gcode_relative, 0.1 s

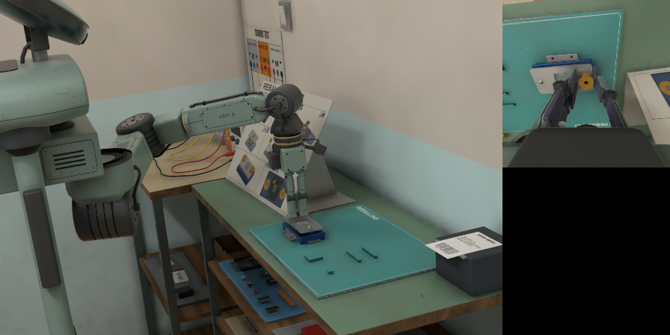R 655 135 59, 0 0 -100, 7 100 0, 32. Camera 111 -1446 638, 26 92 -27, 95 -30 -11

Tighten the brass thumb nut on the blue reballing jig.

G91 G1 X-0.3 Y0.5 Z-0.4 A0.0 B0.0 C12.7 S32.5
